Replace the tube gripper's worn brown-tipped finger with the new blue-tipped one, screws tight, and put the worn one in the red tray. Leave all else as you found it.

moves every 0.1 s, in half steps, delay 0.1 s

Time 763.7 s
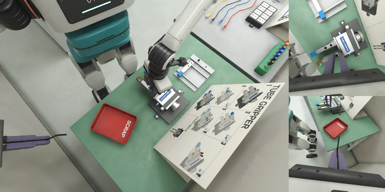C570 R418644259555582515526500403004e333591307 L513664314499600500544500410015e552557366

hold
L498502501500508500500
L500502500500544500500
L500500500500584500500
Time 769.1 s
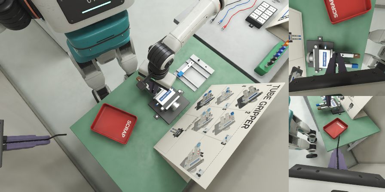C570 R418644259555582515526500403004e333591307 L513664315500600500410500544008e560571367

L501500498499394498500
L501500498499396498500
L501500498498396499500e491480499
L501500498498394499500
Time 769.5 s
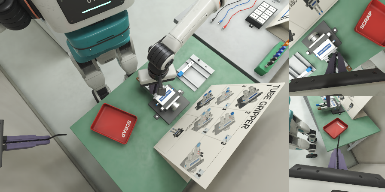C570 R418644259555582515526500403004e333591307 L513664315500600501406500466008e558567367

L501500498500394500500
L501500498500394500500e487480498
L501500498499394498500
L501500498499394498500
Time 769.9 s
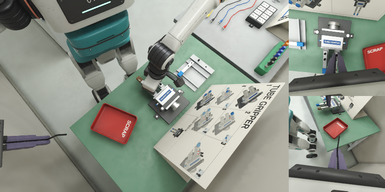C570 R418644259555582515526500403004e333591307 L512664315500600500459500409008e556563366

L502500499500394500500
L502500499500394500500
L502500499499418498510
L502500499499462498505
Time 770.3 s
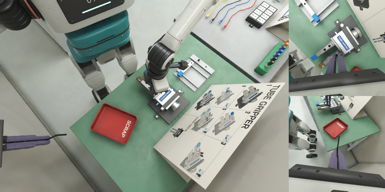C570 R418644259555582515526500403004e333591307 L512664315500600500536500407008e553559366

hold
hold
hold
hold
L500500500500522500500
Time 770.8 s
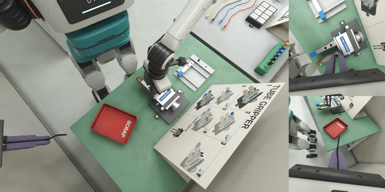C570 R418644259555582515526500403004e333591307 L513663315500600500544500410013e552558366

L500500500500564500500e506510500
L500502500500592500500
L500500500500598500500
L500500500502598499500
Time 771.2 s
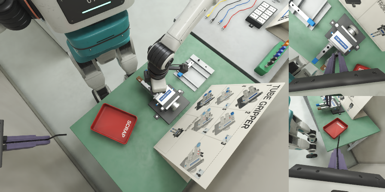C570 R418644259555582515526500403004e333591307 L513664314500600500505500400013e554560366

L500500500500600500500
L500500500500600500500
L500500500500600500500e509512503
L500500500500600500500
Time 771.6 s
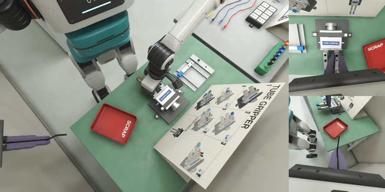C570 R418644259555582515526500403004e333591307 L513663315500600500435500424013e557565367

L500500500500600500500
L500500500500600500500
L500500500500600500500
L500500500500600500500e504510501
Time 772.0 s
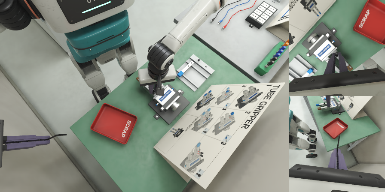C570 R418644259555582515526500403004e333591307 L513664315500600500400500490013e559568367

L500502500500600500500
L500500500500600500500
L500500500500598500500
L500500500500598500500e505508503
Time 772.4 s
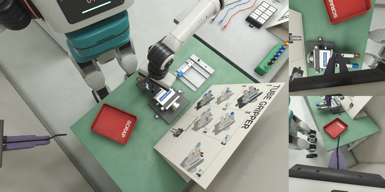C570 R418644259555582515526500403004e333591307 L513664315500600500421500562013e560571367

L500500500500600500500
L500500500500600500500
L500500500502600499500
L500500500502600499500e502506499
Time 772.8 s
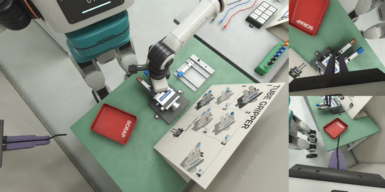C570 R418644259555582515526500403004e333591307 L513664315500600500485500599013e561573368

L500500500500600500500
L500500500500578500500
L500500500500536500500
L500500500500508500500
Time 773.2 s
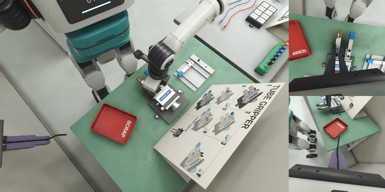C570 R418644259555582515526500403004e333591307 L513663315500600500552500585013e562575368

hold
hold
L500500500500500500487
hold
hold
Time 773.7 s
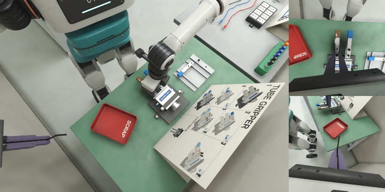C570 R418644259555582515526500403004e333591307 L513663315500600500556500583013e562576368

hold
L500500500500476500500
L500500500500436500500
L500500500500410500500e496488499
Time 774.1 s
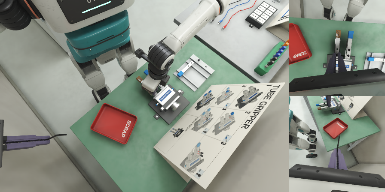C570 R418644259555582515526500403004e333591307 L513663315500600500550500587008e562575368

L499500498500402500500
L499500498500400500500
L499500498500400500500
L499498498498400501500e496484501
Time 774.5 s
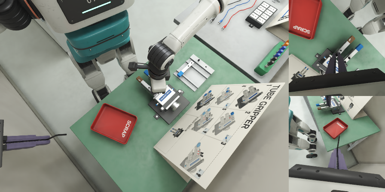C570 R418644259555582515526500403004e333591307 L513663315500600500480500598008e561573367

L499498498498400501500
L499498498500400500500
L499498498500400500500
L501498498499400498500e491482497
